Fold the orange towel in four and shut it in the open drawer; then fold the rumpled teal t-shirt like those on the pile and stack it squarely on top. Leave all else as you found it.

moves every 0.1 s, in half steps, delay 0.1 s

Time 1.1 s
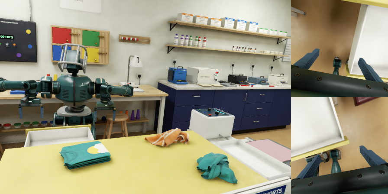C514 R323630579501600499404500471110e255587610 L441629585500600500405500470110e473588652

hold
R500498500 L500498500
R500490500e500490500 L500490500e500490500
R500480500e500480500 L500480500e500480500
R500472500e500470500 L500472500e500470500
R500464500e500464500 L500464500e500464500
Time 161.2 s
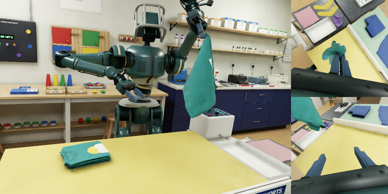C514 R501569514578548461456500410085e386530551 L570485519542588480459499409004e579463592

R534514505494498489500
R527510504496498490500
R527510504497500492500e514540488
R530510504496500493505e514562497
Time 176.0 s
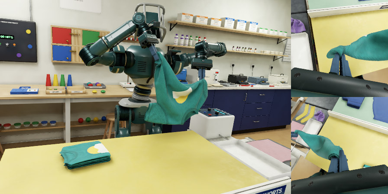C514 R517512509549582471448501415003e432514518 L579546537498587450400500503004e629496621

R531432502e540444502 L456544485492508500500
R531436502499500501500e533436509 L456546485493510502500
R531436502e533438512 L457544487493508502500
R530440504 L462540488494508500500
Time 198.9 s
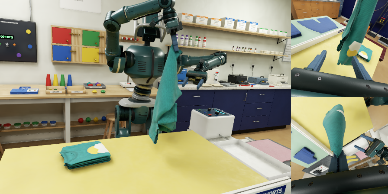C514 R535503500531595499504500600003e455474534 L563549526453544423415500552071e634511627

hold
hold
L497500494500500500496
L491502486500500500489
L482504475
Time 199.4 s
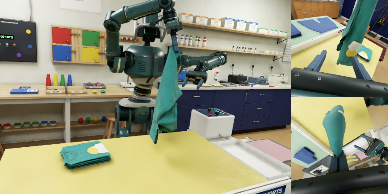C514 R535503500531595499504500600003e455474534 L562549526453544423415500552071e634511626

L478504465500500500491
L476504461
L475504460500498500491
L472504460
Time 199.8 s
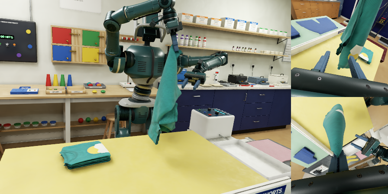C514 R535503500531595499504500600003e455474534 L557550518453544423415500552048e632512614

L472504460499500501493
L475504460
L478504462500500500497
L484504473
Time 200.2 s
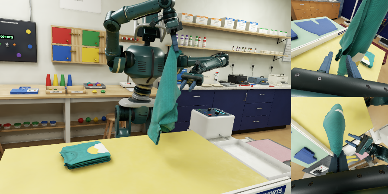C514 R535503500531595499504500600003e455474534 L552551509453544423415500552034e628513603

L488502483
hold
hold
L500500500
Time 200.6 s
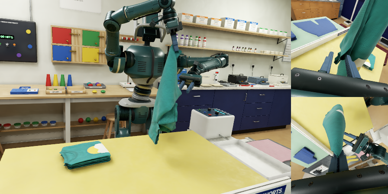C514 R535503500531595499504500600003e455474534 L549552506453544423415500552034e627514601

hold
hold
L497500503
L493502504
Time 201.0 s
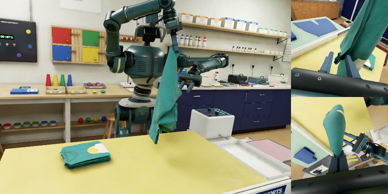C514 R535503500531595499504500600003e455474534 L549552506453544423415500552034e627514600

L489502503
L484504502
L482506496
L484510490e490504482
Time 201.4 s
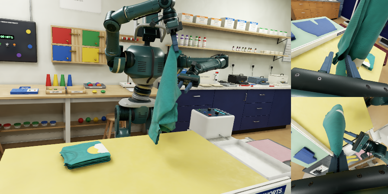C514 R535503500531595499504500600003e455474534 L546553506453544423415500552034e626516598

Re502496504 L488510483
L490510479
L493508482
L497508486
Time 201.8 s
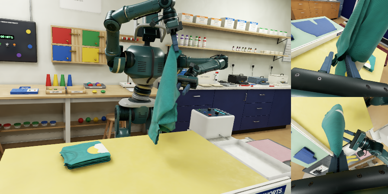C514 R535502500531595499504500600003e455473535 L544555503453544423415500552034e625516595

hold
hold
hold
hold
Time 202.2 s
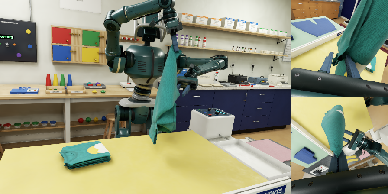C514 R535503500531595499504500600003e455473535 L544555501453544423415500552034e624517593

hold
hold
hold
hold
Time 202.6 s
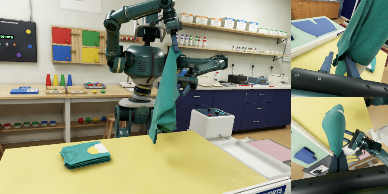C514 R535503500531595499504500600003e455473535 L544555501453544423415500552034e624517593

hold
hold
hold
hold
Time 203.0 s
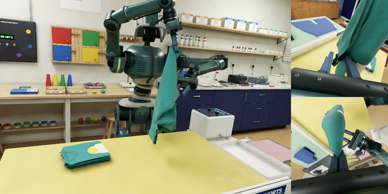C514 R535503500531595499504500600003e455473535 L544555501453544423415500552034e624517593

hold
hold
L501500501497502497500
L503500506494504492503
L504498510490508485500
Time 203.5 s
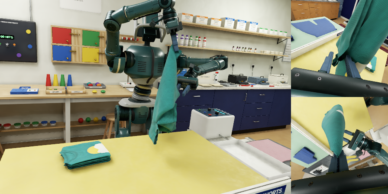C514 R535503500531595499504500600003e455473535 L544555502453544423415503553034e624516594

L506496511487512479504
L509496514487514476500
L509496514485514475506
L509498514485514475500
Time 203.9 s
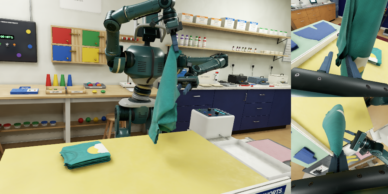C514 R535503500531595499504500600003e455473535 L546554505453544423423523560040e625513597

L507498513487514476500
L507498510491510483500
L504500507493504490500
L502500504496502496500
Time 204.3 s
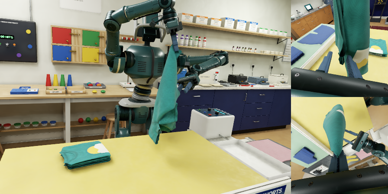C514 R535503500531595499504500600003e455473535 L547554507454544423432538563040e626510599

L500500500
hold
hold
hold
L499500499
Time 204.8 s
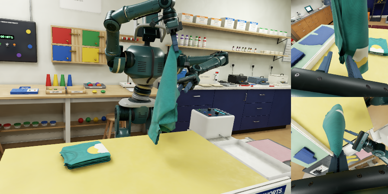C514 R535503500531595499504500600003e455473535 L547554507453544423432538563040e626510599

L496502496
L493506490
L491508486
L490508485
